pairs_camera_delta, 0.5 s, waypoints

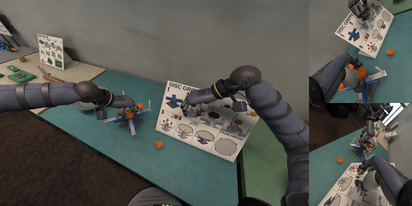R 160 49 469, 0 69 72, -96 -21 20, 22, tips 15 28 125, 24 65 125, 6 65 125, -10 40 66, -21 39 60. L -122 62 528, 3 66 75, -87 38 -31, 22, tips 15 -27 124, 24 -64 125, 6 -64 125, -10 -42 56, -22 -42 51. Base. Head -3 46. Camera 585, 0 -69 -72

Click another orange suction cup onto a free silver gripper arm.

R: position x=+1 y=+0 z=+0 grip=-1 thumb thumb_x=+0 thumb_y=+0 thumb_z=+0 index index_x=+0 index_y=+0 index_z=+0 middle middle_x=+0 middle_y=+0 middle_z=+0 ring ring_x=+0 ring_y=+0 ring_z=+0 little little_x=+0 little_y=+0 little_z=+0 | L: position x=-3 y=+7 z=+8 rotation rx=+0.2 ry=-1.0 rz=-0.3 grip=-15 thumb thumb_x=+1 thumb_y=-11 thumb_z=-2 index index_x=-1 index_y=+6 index_z=-2 middle middle_x=+0 middle_y=+5 middle_z=-2 ring ring_x=+0 ring_y=+0 ring_z=+0 little little_x=+0 little_y=+0 little_z=+0 | base forward=+0 left=+0 turn_left=+0.0 | head pan=+0.1 tilt=+0.0
